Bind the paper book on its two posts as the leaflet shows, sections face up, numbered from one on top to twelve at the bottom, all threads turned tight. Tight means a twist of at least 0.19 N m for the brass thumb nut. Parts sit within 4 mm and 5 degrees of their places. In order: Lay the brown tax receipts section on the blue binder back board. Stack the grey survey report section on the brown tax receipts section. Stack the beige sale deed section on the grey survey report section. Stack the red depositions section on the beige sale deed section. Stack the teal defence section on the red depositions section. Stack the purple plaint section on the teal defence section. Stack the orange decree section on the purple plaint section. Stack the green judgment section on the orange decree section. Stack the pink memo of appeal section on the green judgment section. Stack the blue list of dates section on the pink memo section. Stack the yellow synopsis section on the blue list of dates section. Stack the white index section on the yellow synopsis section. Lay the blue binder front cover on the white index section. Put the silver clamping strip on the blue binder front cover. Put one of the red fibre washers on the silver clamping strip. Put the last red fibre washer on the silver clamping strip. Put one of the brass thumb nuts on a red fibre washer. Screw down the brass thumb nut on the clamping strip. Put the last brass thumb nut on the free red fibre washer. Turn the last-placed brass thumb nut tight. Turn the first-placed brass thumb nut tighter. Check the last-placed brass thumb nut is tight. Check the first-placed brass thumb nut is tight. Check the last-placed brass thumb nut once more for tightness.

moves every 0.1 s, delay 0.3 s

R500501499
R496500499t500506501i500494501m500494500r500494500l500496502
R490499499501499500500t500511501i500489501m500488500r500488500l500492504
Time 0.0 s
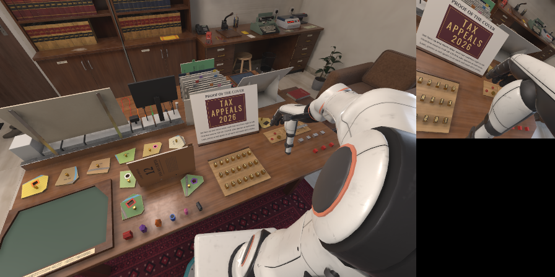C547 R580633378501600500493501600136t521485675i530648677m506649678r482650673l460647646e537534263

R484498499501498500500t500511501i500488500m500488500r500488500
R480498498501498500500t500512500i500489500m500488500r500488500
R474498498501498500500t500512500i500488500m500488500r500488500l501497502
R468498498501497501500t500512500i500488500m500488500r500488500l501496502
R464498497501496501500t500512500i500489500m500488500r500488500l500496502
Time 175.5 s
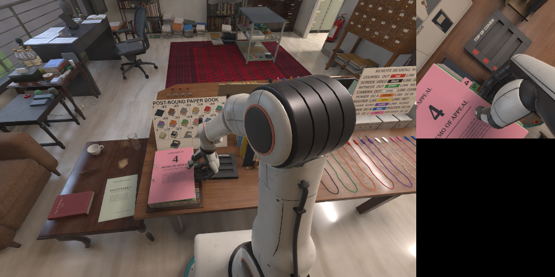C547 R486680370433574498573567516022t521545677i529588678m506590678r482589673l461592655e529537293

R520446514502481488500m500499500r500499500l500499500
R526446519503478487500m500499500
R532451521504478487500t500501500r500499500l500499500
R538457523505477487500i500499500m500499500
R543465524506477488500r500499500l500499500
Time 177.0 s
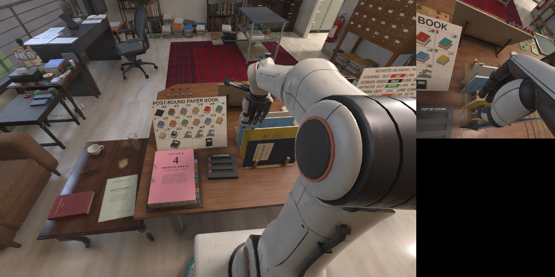C547 R549632402492599489536513592016t521547677i529585678m506585678r482586673l461589655e539533278

R530501516509488498500
R529502517509489498500
R529504517509489499500
R526509516509489499500
R524513516509489500500
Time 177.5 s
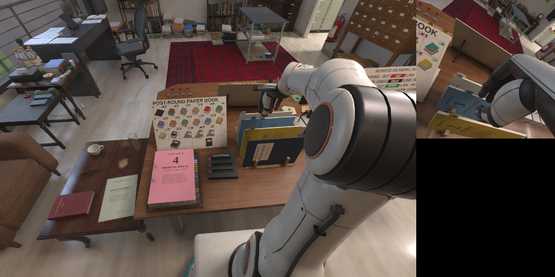C547 R569630413498600505508495600016t521548677i529585678m506585678r482586673l461589655e543534283

R519514514507490500500
R512510510505494500500
R506505505504497500500
hold
hold
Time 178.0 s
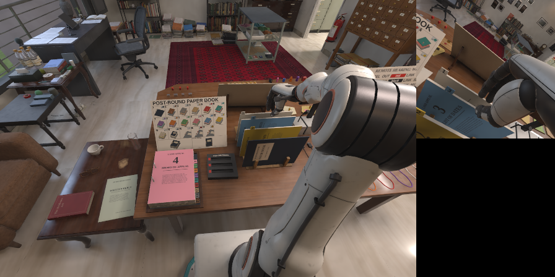C547 R582635423497598519487481597016t521548677i529585678m506585678r482586673l461589655e552538293

hold
hold
hold
R499500499
hold
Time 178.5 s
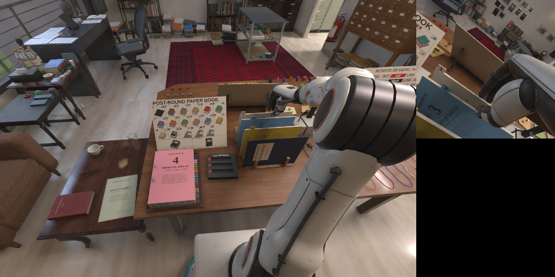C547 R584637424496598522485478596016t521548677i529585678m506585678r482586673l461589655e553539295

R499499498
hold
R499499499
hold
R498505500
R496514501
R496520502
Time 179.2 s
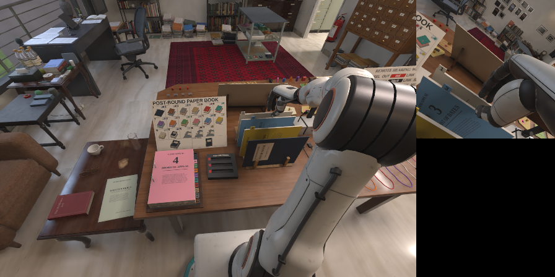C547 R583637424497598522485478596016t521548677i529585678m506585678r482586673l461589655e553539295

R498519501
R499515499501499500500
R499512498
R500511498
R500511499
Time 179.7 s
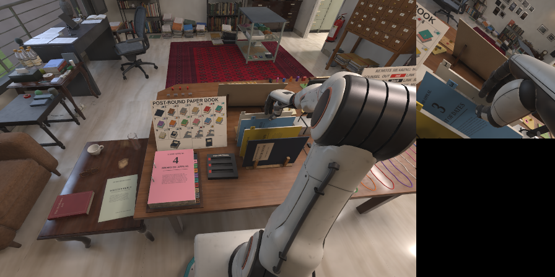C547 R582644425497598521484478596016t521548677i529585678m506585678r482586673l461589655e554540298

R500508499
hold
hold
hold
Rt500505500i500495500m500495500r500495500l500495500
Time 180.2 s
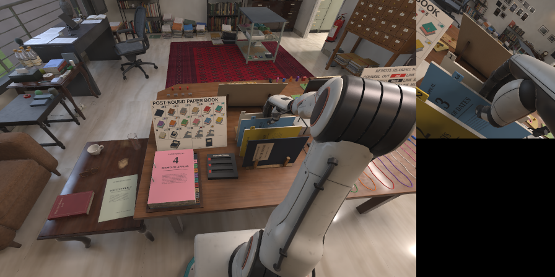C547 R582651425496597522484477596016t521548677i529585678m506585678r482586673l461589655e556542301

hold
Rt500505500i500494500m500494500r500495500l500495500
Rt500505500i500494500m500494500r500495500l500495500
Rt500505500i500494500m500494500r500495500l500495500
Rt500505498i500497498m500499499r500493500l500493500
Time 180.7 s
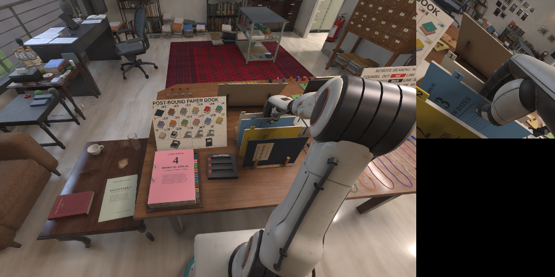C547 R582651425496597522484477596009t521551677i529581678m506581678r482582673l461585655e556542301

Rt502516494i500492496m500497497
Rt503527489i499487494m501495496r500497499
Rt503529488i499485494m501493497r501495498
Ri499484494
Rm500493497
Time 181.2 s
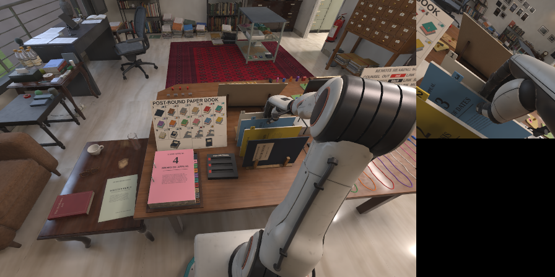C547 R582651425496597522484478596002t521554677i530578678m505577678r482575673l461576655e556542301

hold
Rr501494497
hold
hold
hold
R500497500
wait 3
R499491499
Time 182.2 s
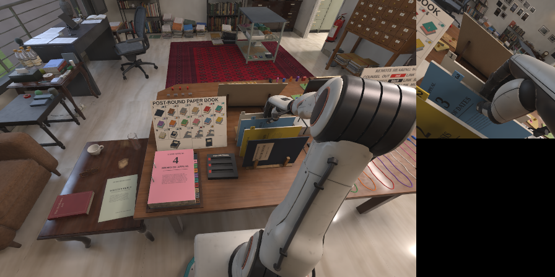C547 R582651425496597522483478596000t522555676i530577678m505576677r482575673l461575655e556542301

R499481499
R499466500
R498454500
R494443500
R490437499
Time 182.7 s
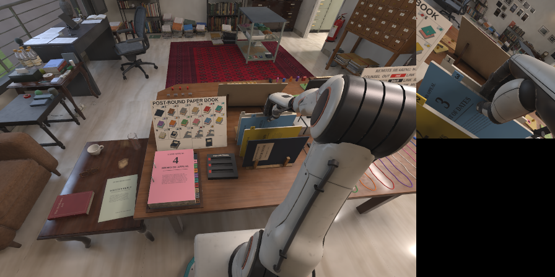C547 R582646425496597522483478596000t522555676i530577678m505576677r482575673l461575655e555541299

R485435499
R482436499499501500500
R482444499494504500500i498483493m501495498r500498499
R484450500490507500500
R482456500487510500500
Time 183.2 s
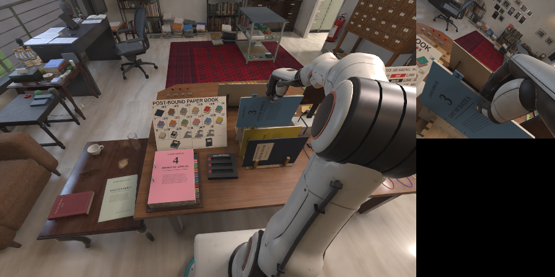C547 R577614426496597523484477596000t522555676i530578678m506575677r483572672l461575655e549536289

R479461497485512500500
R475468494483514500500
R469482489481515501500
R464496484479516502500
R463511481479516504500
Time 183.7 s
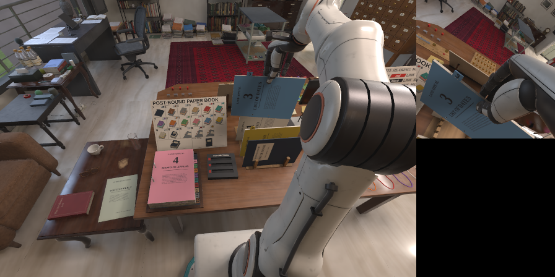C547 R566590424498600501502499600000t522555676i530578678m506575677r482573672l461575655e545536290

R466522480479516506500
R468530480478516508500
R470531480479516509500
R470532479480516510500
R471532478480516511500
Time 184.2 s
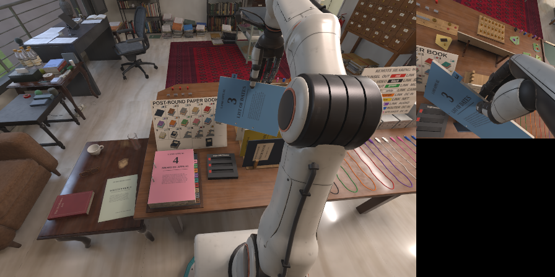C547 R547594414485594468531535588000t522555676i530577678m506575677r482573672l461575655e542539300

R472533478481516513500
R472533478483516514500
R472533477484517515500
R472533476485517517500
R472533475486517518500
